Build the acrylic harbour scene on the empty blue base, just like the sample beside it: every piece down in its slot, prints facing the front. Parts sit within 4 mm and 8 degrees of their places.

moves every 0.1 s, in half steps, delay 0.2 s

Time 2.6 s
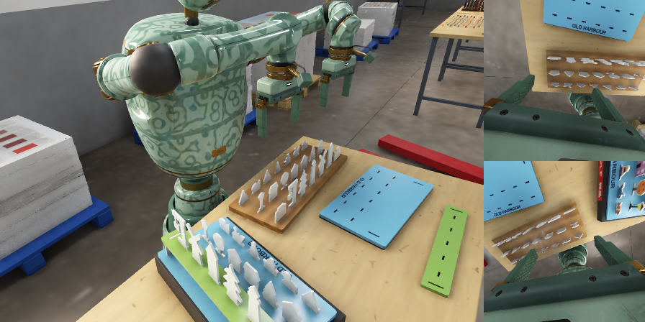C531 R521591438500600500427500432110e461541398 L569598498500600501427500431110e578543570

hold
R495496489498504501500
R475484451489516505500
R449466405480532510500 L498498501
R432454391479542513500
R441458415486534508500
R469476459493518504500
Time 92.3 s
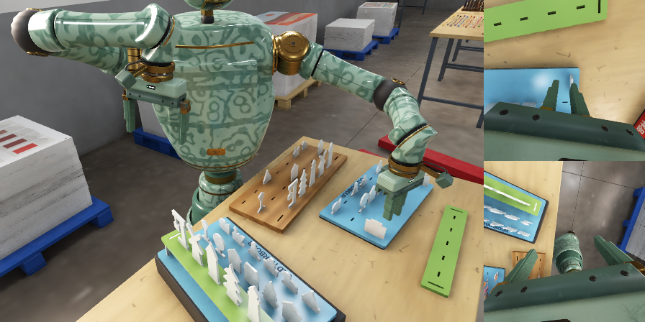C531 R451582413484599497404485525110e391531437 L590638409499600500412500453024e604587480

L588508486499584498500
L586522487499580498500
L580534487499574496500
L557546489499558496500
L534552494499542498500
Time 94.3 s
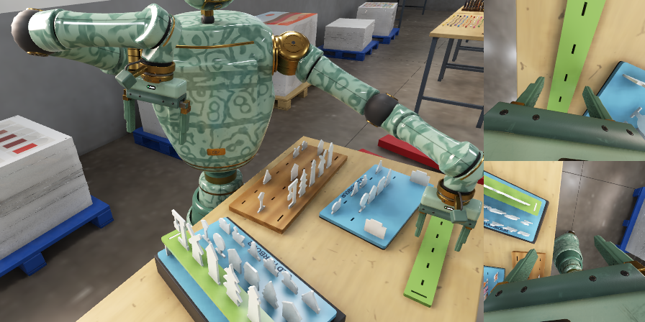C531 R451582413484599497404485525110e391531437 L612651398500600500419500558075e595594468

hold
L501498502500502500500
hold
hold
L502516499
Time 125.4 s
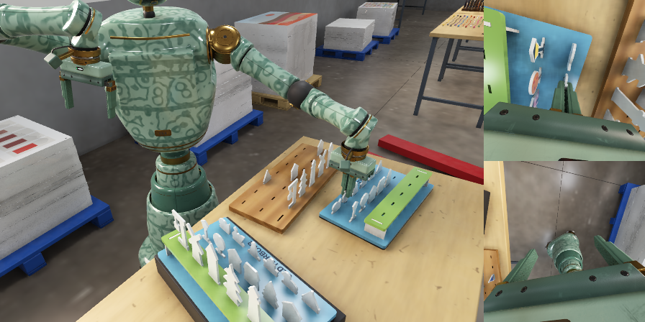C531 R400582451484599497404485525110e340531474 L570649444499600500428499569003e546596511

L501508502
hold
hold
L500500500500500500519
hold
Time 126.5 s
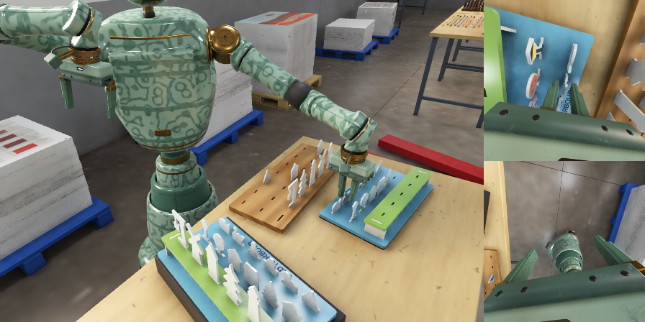C531 R400582450484599497404485525110e340531474 L570650444499600500428499569022e545597511

L498432513500498500500
L496426535500496500500
L495426560500496500500
L496440583500496500500
L495456593501494502500
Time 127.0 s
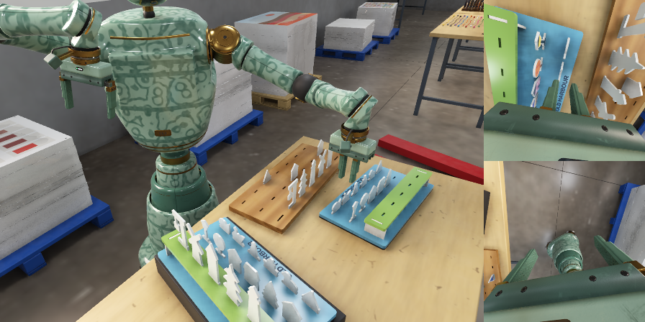C531 R400582450484599497404485525110e340531474 L570635449500600500427500568022e550592516

L493474581
L495486560503498503500
L492494542e512456540
L491494540e501508537
L493496548501498502500e494540542
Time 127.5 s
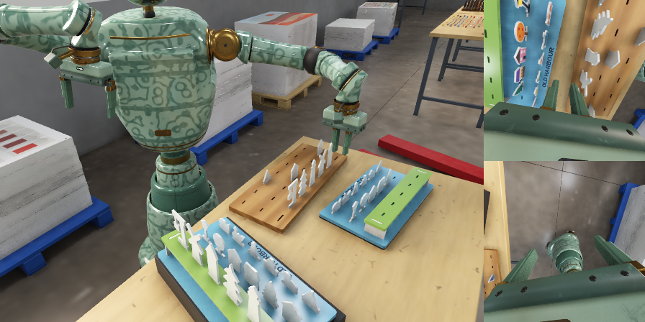C531 R400582451484599497404485525110e340531474 L569626469500600500424500565022e561576539

L496500570501494502500e487558560
L493500594502494501500e479564575
L492500607502494501500
L494502606502494499500
L494512606502494499500e467524591
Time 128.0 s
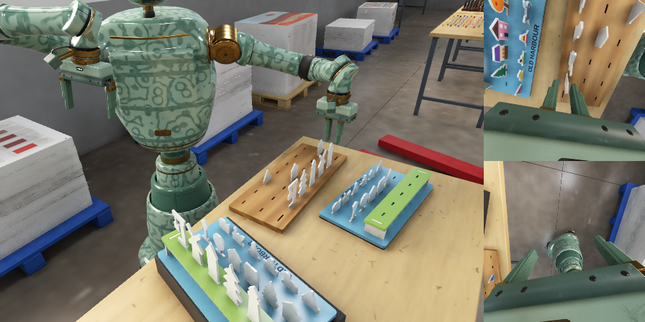C531 R400582450484599497404485525110e340531474 L567626487499600500422499563022e558587554

L492522600e462520589
L492538579504496501500e462522570
L495552554e466526546
L498548528
L499536511
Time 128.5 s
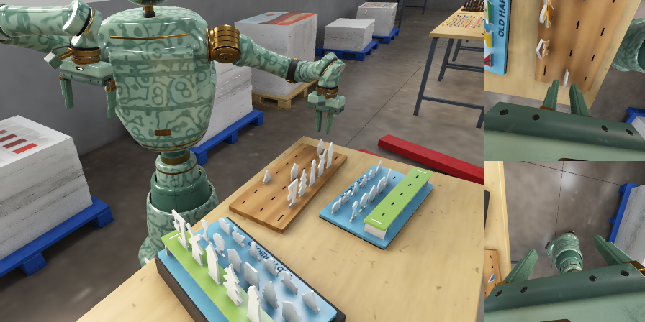C531 R400582451484599497404485525110e340531474 L565632511499600500419499559022e548596577

L499520502
hold
hold
hold
L502522501
L504542501498498499500
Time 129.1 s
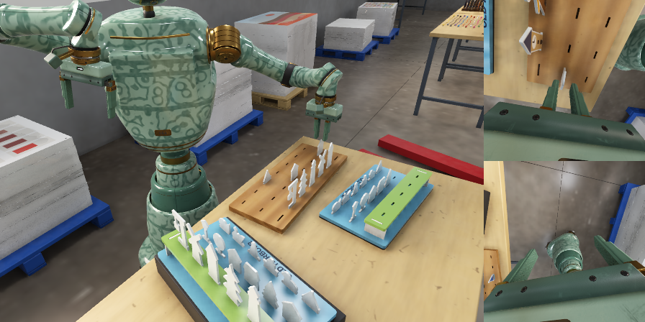C531 R400582451484599497404485525110e340531474 L565638514499600501419498559022e544601580

L502534499
L500514500
hold
hold
L501500502500500500478
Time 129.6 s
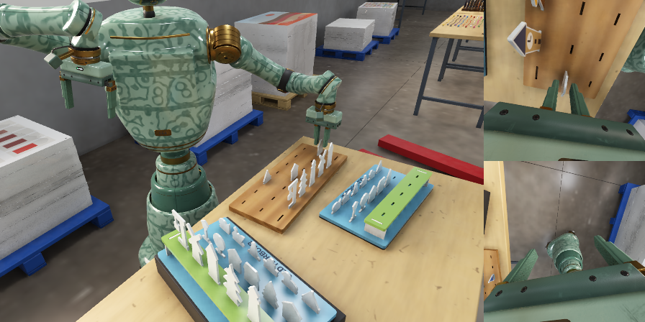C531 R400582451484599497404485525110e340531474 L566645514499600500419499558022e541606579

hold
hold
hold
L498496501
L498482501e508490500
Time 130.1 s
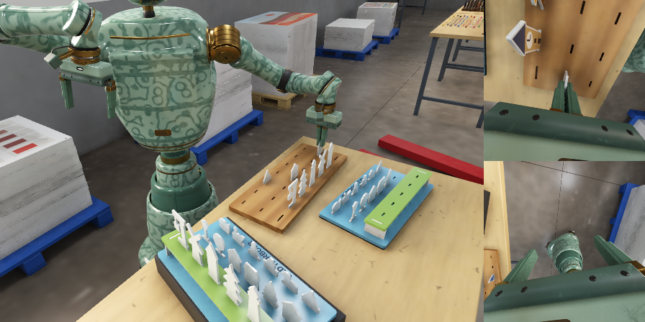C531 R400582451484599497404485525110e340531474 L566645514499600500419499558003e541606579

L499466498500502500500e516478499
L506448492e530458495
L518434482500504500500e542446485
L539440461501508502500e549448460
L555454440501510502500e549456435
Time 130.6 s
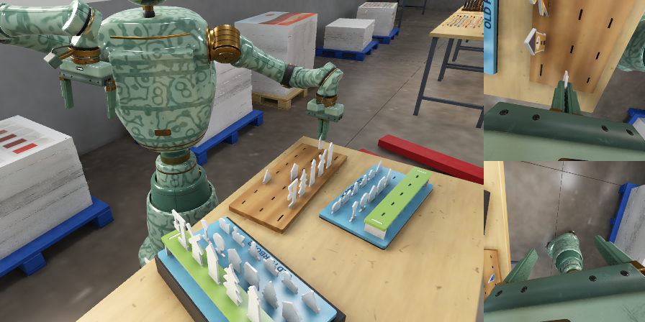C531 R400582451484599497404485525110e340531474 L567636512500600500419500559003e544601579

L566472426500512500500
L568488426499512498500
L563496433497510497500
L554500444497508497500
L538502459
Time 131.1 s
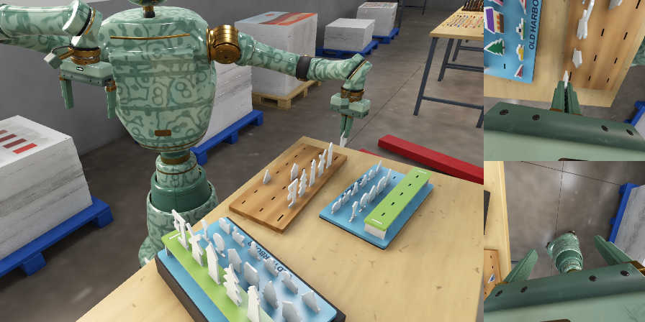C531 R400582450484599497404485525110e340531474 L582628495498600502426497567003e556589562

L526504476
L513504488
hold
hold
hold
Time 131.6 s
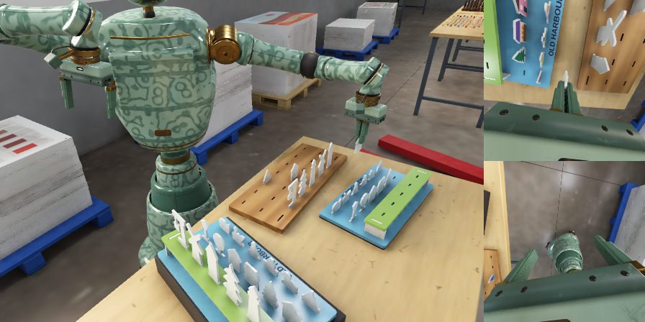C531 R400582451484599497404485525110e340531474 L590629487499600500427499569003e560584552

hold
hold
L498500501
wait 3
B503506500
B510518500
B516529500
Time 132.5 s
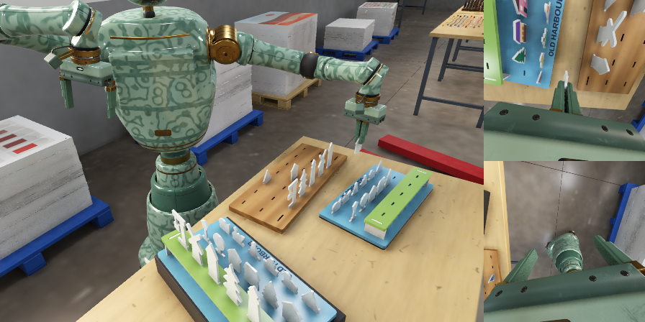C531 R400582451484599497404485525110e340531474 L590629487499600500428499569003e559584552

B520537500
B522541500
B522540500
B519534500
B514526500
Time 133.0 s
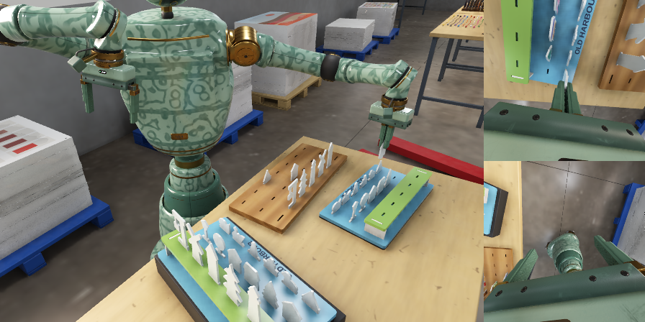C531 R419582441484599497404485525110e357531466 L608629478499600500428499569003e576584544

B508515500
hold
hold
hold
hold
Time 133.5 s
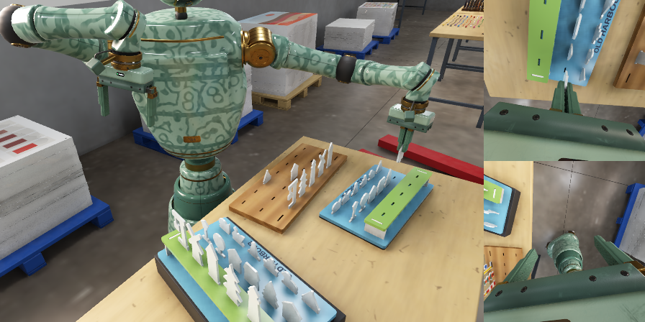C531 R428582437484599497404485525110e368531460 L617629473499600500428499569003e587584538

hold
hold
hold
hold
hold
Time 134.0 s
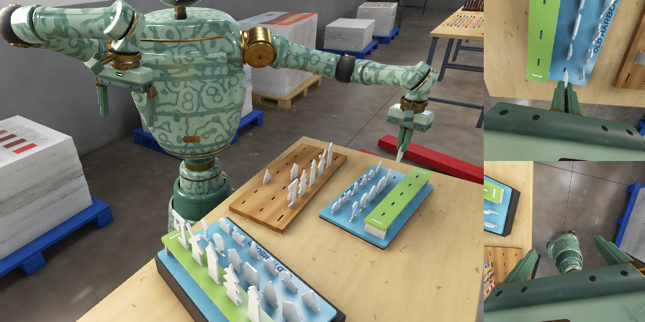C531 R428582437484599497404485525110e368531460 L617629473499600500428499569003e587584538

hold
L499502502
L499522504
L501544504
L501554502
L501552502
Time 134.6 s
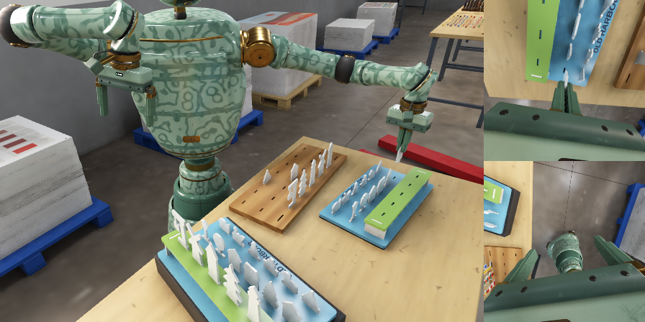C531 R428582437484599497404485525110e368531460 L617631474499600500428499569003e587585538

L501540502
L500526500
L498512501
hold
hold
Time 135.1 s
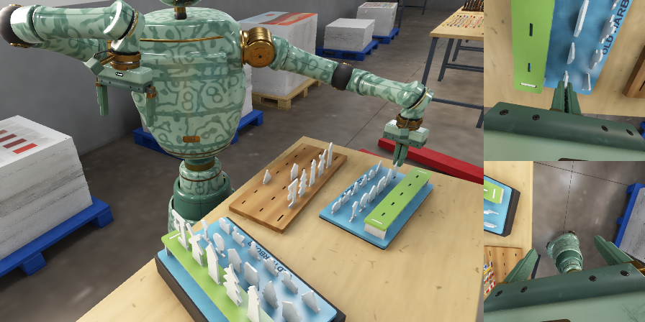C531 R428582437484599497404485525110e368531460 L617643474499600500428499569003e585591538

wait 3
L502498501
hold
hold
L500498500
hold
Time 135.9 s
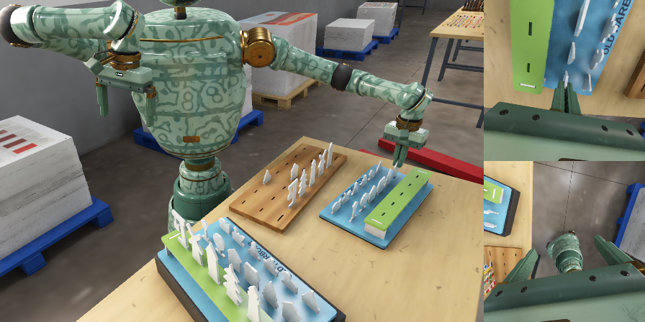C531 R428582437484599497404485525110e368531460 L618643474499600500428499569003e585591538

hold
L500502500
L500504500499500498500
L498508501
L498510501
L501510502
L501510502
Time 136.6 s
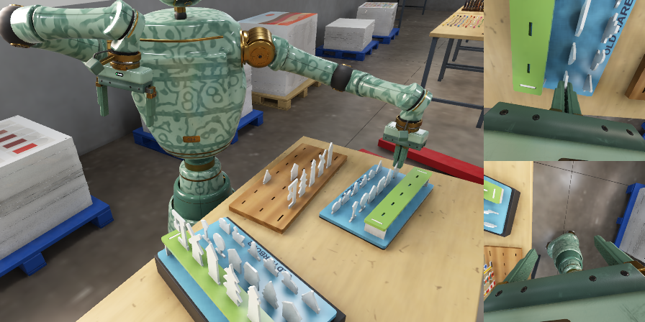C531 R428582437484599497404485525110e368531460 L618644474500600500427500569003e585592538

L500510500
L500504500
hold
hold
L500500500500500500519
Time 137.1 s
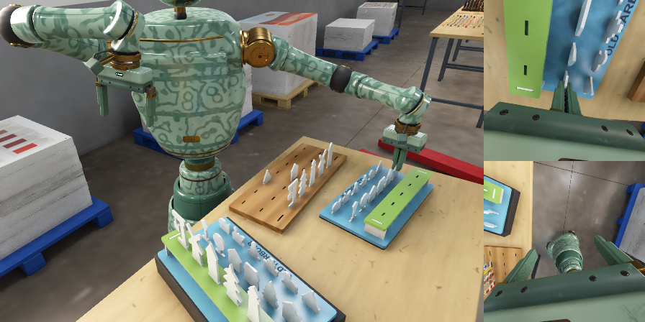C531 R428582437484599497404485525110e368531460 L617646474500600500428500569003e584593538

hold
hold
hold
hold
L501486502
L500470500
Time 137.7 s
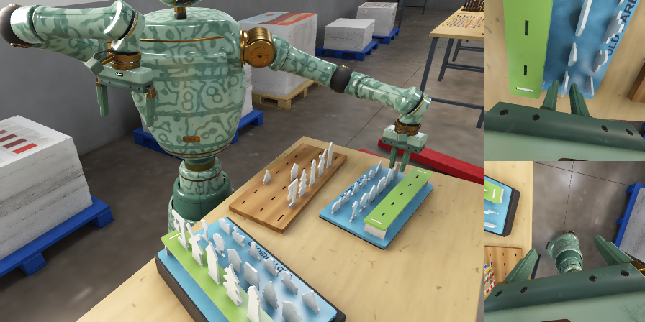C531 R428582437484599497404485525110e368531460 L618647474500600500428500569022e584593538

L494450500
L483436499500498500500
L459430496
L431434493501496502500
L410450491501494502500
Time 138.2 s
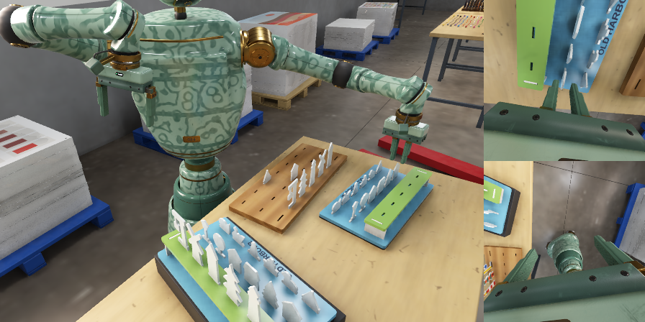C531 R428582437484599497404485525110e368531460 L616637474500600500427500568022e586588539

L398464489501494502500
L394480488502494501500
L392490488502492501500
L392496488501492502500
L392498488501494502500
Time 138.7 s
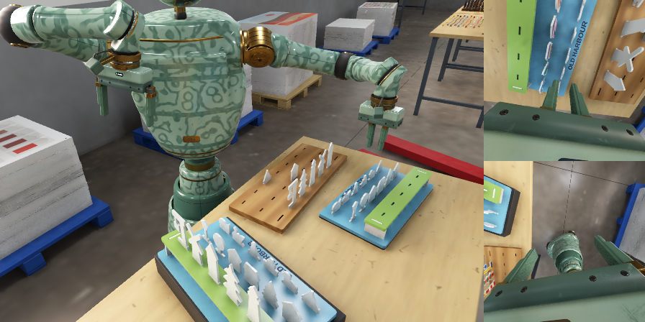C531 R428582437484599497404485525110e368531460 L593625471501600500424501565022e587582542

L390502487501494502500
L390504487499494502500
L401506490499496502500
L416508492
L442514494501498504500
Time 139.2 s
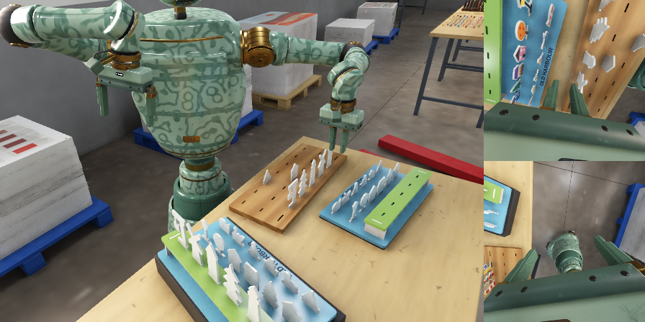C531 R428582437484599497404485525110e368531460 L564625467501600500420501560022e590571534

L468520497
L487516500
hold
L498500501498500501500
hold
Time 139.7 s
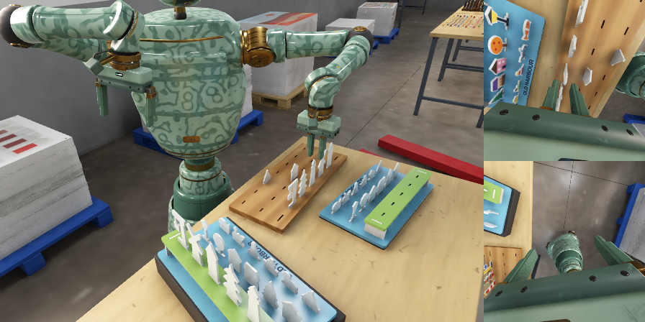C531 R428582437484599497404485525110e368531460 L551629466500600501419499559022e590559525

hold
L500520500
L498548499
L496564499
L498566501
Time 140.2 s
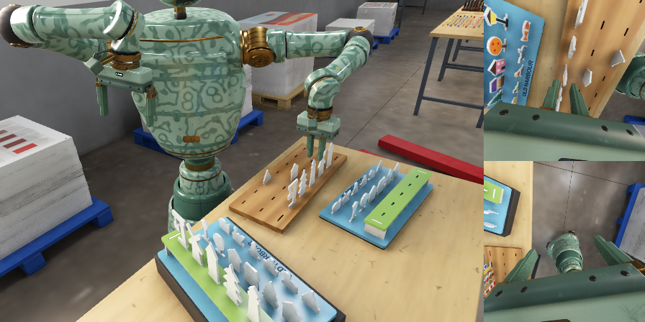C531 R428582437484599497404485525110e368531460 L550631466500600501419499559022e590559524

L500548500
L499522502
L500506500
hold
hold
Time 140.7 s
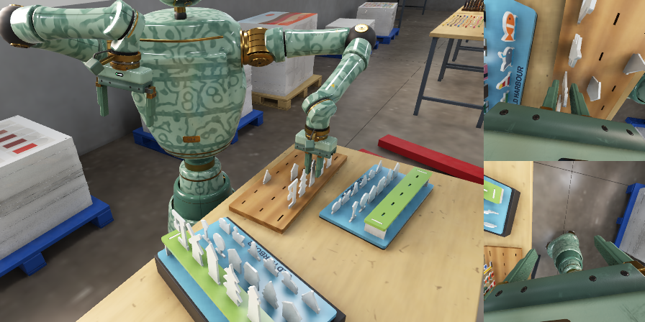C531 R428582437484599497404485525110e368531460 L550644466500600501419499559022e589556517

L498500501500500500478
hold
hold
L501498502
hold
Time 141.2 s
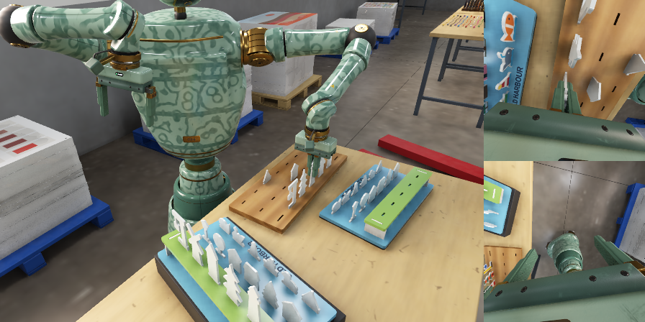C531 R428582437484599497404485525110e368531460 L550644466500600501419499559004e589556517

L500488500
L500472500
L509454502
L521440500500502500500
L545438497
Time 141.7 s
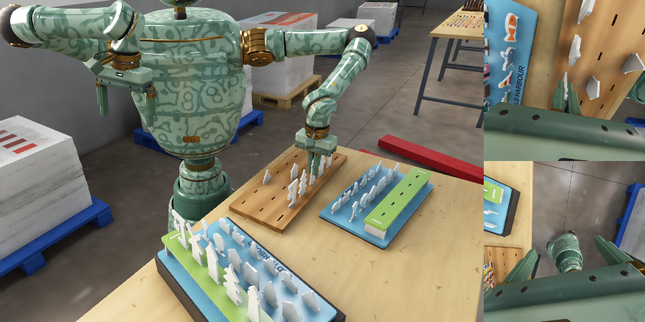C531 R428582437484599497404485525110e368531460 L550642466499600501419499559004e589557519

L574446495502504499500
L592458493502504499500
L600472493501504498500
L602482492501506498500e498520515
L604490492501506498500e499508511
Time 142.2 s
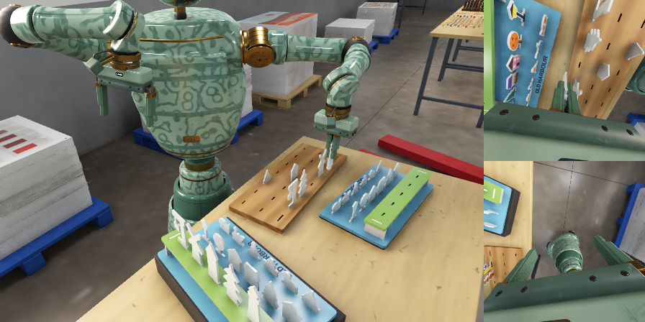C531 R428582437484599497404485525110e368531460 L565627464498600500421499561004e590570532

L606494491499506498500e500500500
L606496491499506498500
L607500493
L606502491499504498500
L606506491499506498500
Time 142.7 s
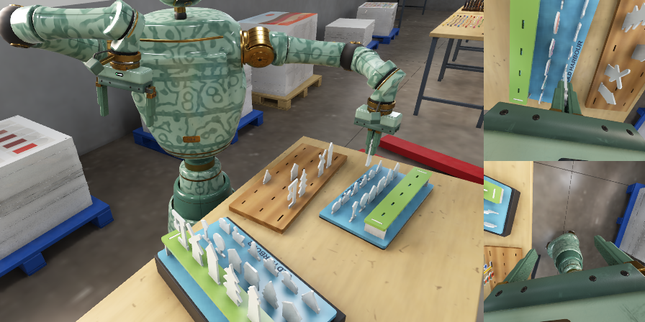C531 R428582437484599497404485525110e368531460 L592625462498600500424498565004e590572534

L606506491499506496500
L596510492
L581514492499502496500
L556520492499502496500
L527524494
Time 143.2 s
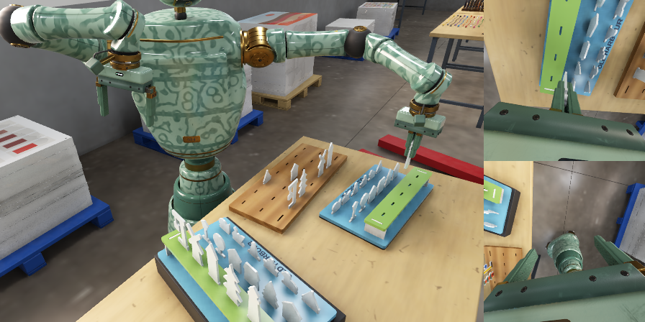C531 R428582437484599497404485525110e368531460 L619627460498600501427498568004e590557523

L510518499
hold
hold
hold
L498502501
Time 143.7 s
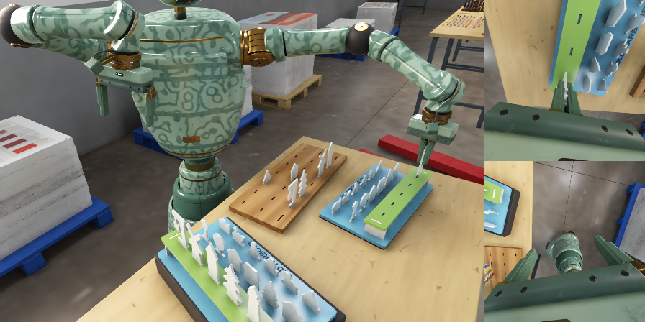C531 R428582437484599497404485525110e368531460 L627632459499600500427499569004e588555516

L496504499
L496508499
L498510501
L500510500
L500508500
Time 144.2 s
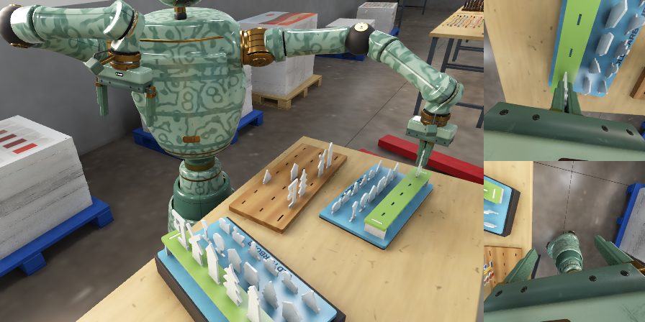C531 R428582437484599497404485525110e368531460 L626633459499600500427499569004e588555515

L500506500
hold
hold
hold
L501498502500500500510
L501498502500500500505
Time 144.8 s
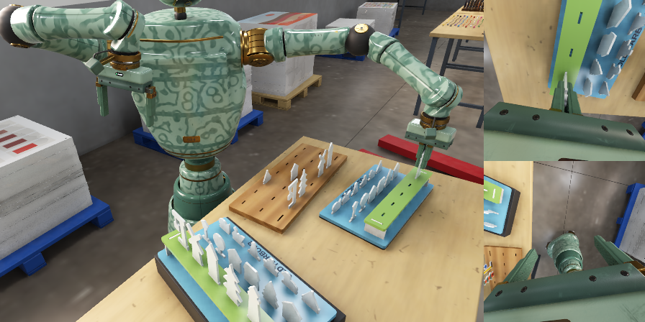C531 R428582437484599497404485525110e368531460 L626635459499600500427499569004e588555514

hold
hold
L498490501
L498474501
L499454502500500500515
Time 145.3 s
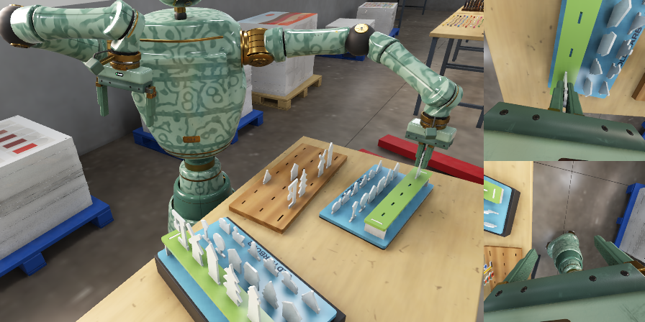C531 R428582437484599497404485525110e368531460 L626635459499600501427499569007e588555515

L499436502
L492422502500498500500
L481412499500496500500
L456426499
L422460498500496500500
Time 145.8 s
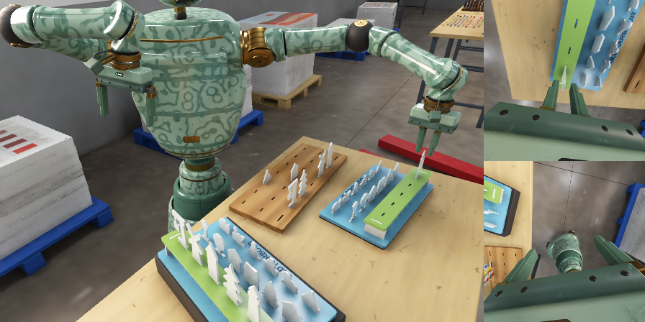C531 R428582437484599497404485525110e368531460 L626621459499600500427500568022e589553519

L401486496
L394498494502496501500
L392500495502496501500
L390500495501496502500
L390500495501496502500
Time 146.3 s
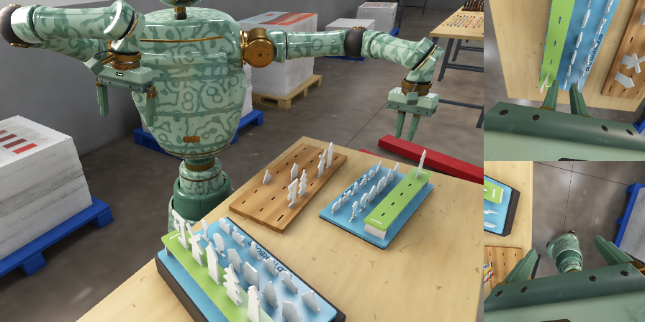C531 R428582437484599497404485525110e368531460 L606611457500600500425501566022e590560528

L392502495501494502500e501460489
L392502495501494504500e497450482
L389506493501496504500e493440475
L391510493501496502500e487434462
L392516495e482438453
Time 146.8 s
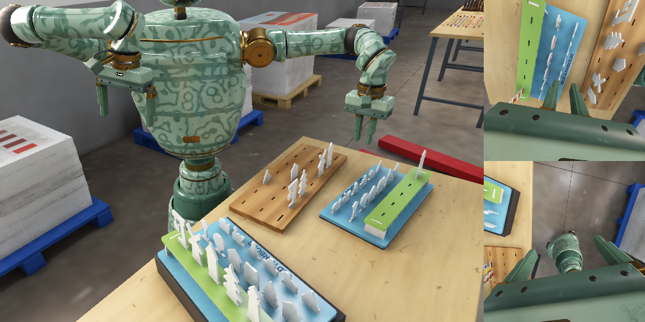C531 R428582437484599497404485525110e368531460 L577611455501600500422500562022e590556526

L394526494499498504500e477448444
L398538493499496504500e472458433
L415550496
L441558497
L465554500
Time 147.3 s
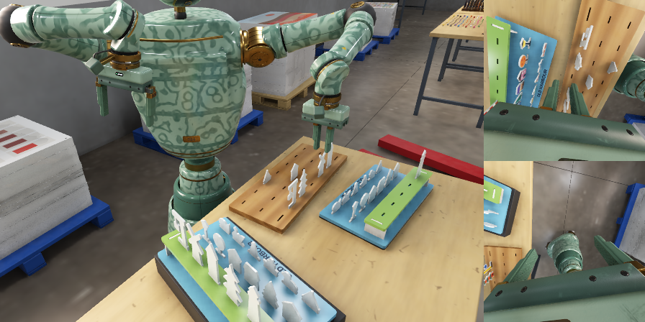C531 R428582437484599497404485525110e368531460 L549617453501600501420500560022e584540512

L484544501499498502500
L494528502
hold
hold
hold
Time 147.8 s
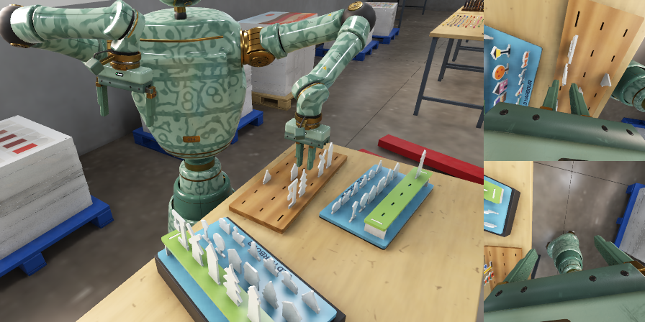C531 R428582437484599497404485525110e368531460 L541629453500600500419500558022e581540502

L499528502
L499556502
L501566502e493530471
L500560500e498530478
L501540502500500500500
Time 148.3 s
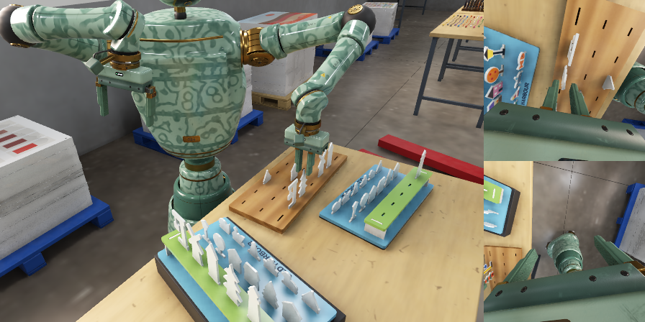C531 R428582437484599497404485525110e368531460 L540635453499600500419499558022e580542500

L499516502
L498504501
hold
hold
L501498502500500500478
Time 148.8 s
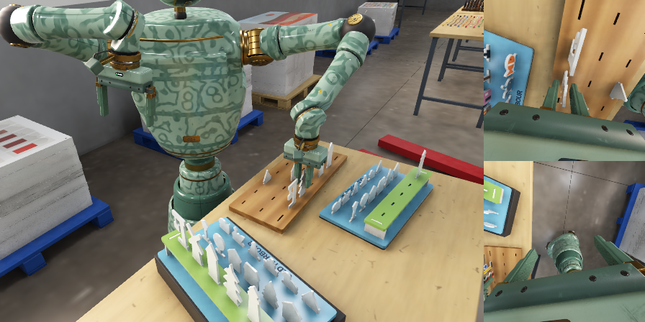C531 R428582437484599497404485525110e368531460 L540645453499600501419499558022e579546496

hold
hold
hold
L498496501
L498484501
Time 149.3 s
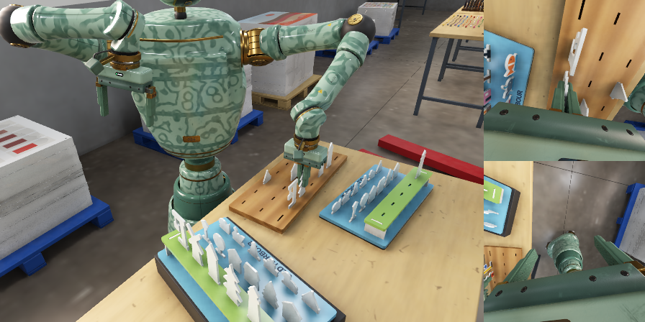C531 R428582437484599497404485525110e368531460 L540645453500600501419499558003e579546496

L502468501
L513452500
L529442500501502502500
L558446497500504500500
L582456496502504499500e527516561
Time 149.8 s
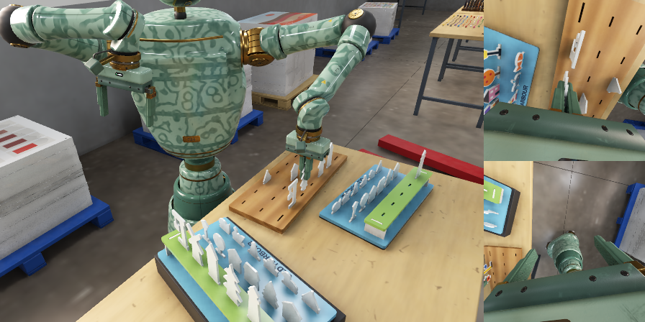C531 R427582437484599497404485525110e368531460 L543635453499600500419499559003e582543503

L595468497502504499500e526532559
L599478496501504498500
L601488495499506498500
L603494494499506498500
L603498496501506498500
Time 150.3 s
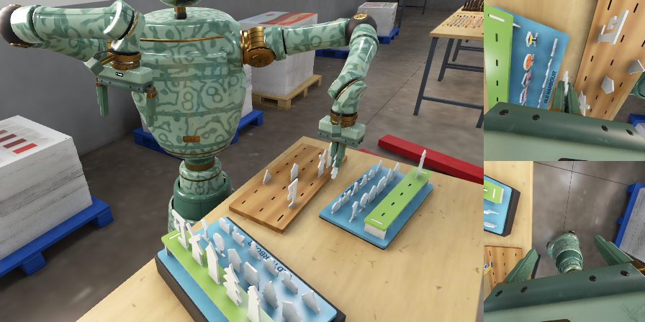C531 R428582437484599497404485525110e368531460 L565627451498600501422498562003e587549516

L603498494501506498500
L603500494499504498500
L603500494499504498500
L603502494499506496500
L601504495
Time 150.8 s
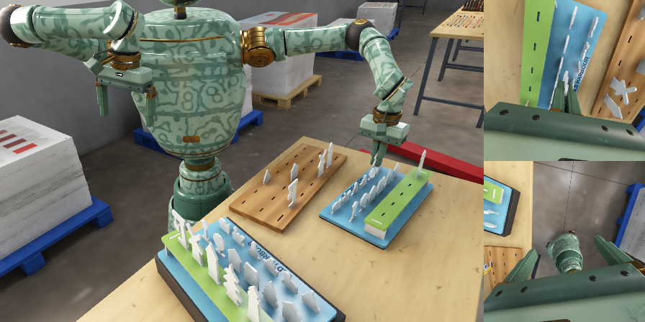C531 R428582437484599497404485525110e368531460 L592627450498600500425498566003e589553520

L591508496499504498500
L574510495
L545516497
L520520498
L508514500
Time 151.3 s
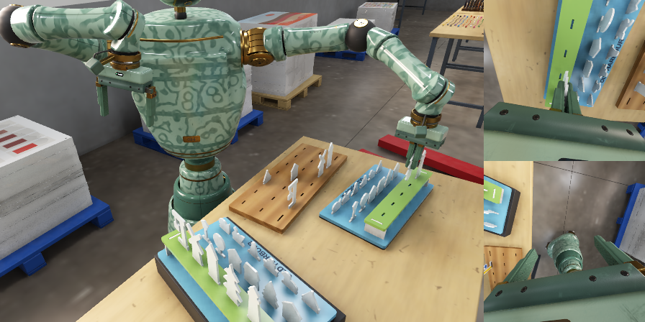C531 R428582437484599497404485525110e368531460 L615629448498600500427498569003e587552512

hold
hold
hold
L499502502
L498504501
L500506500
